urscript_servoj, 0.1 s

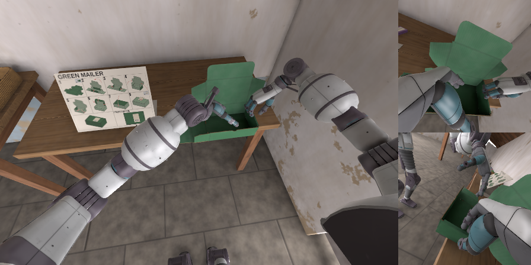R joints 44 48 -32 78 92 -84 -79, 646 -383 100, 0 0 -100, 2 100 0, 24, tips 21 35 153, 29 81 154, 6 79 152. L joints 42 18 -55 108 28 -65 98, 586 -207 173, -10 -79 -60, -93 -14 35, 119, tips 21 14 152, 30 -129 154, 6 -131 154. Torso joints 555. Base. Camera 116 -8 744, 57 -8 -82, -14 -99 0
servoj([0.7683, 0.8440, -0.5601, 1.3631, 1.6023, -1.4617, -1.3847]) # right
rq_move(203) # right
set_thumb([0.021, 0.035, 0.153]) # right
set_index([0.029, 0.081, 0.154]) # right
set_middle([0.006, 0.079, 0.152]) # right
servoj([0.7392, 0.3123, -0.9573, 1.8889, 0.4849, -1.1299, 1.7041]) # left
rq_move(0) # left
set_thumb([0.021, 0.014, 0.152]) # left
set_index([0.030, -0.129, 0.154]) # left
set_middle([0.006, -0.131, 0.154]) # left
set_torso([0.555])
set_base([0.000, 0.000, 0.0000])

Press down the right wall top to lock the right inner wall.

servoj([0.7694, 0.8426, -0.5636, 1.3590, 1.5967, -1.4622, -1.3840]) # right
rq_move(200) # right
set_middle([0.005, 0.082, 0.155]) # right
servoj([0.7423, 0.3114, -0.9564, 1.8899, 0.4845, -1.1318, 1.7039]) # left
set_index([0.030, -0.130, 0.153]) # left
set_middle([0.005, -0.131, 0.154]) # left
set_base([0.000, 0.000, -0.0002])
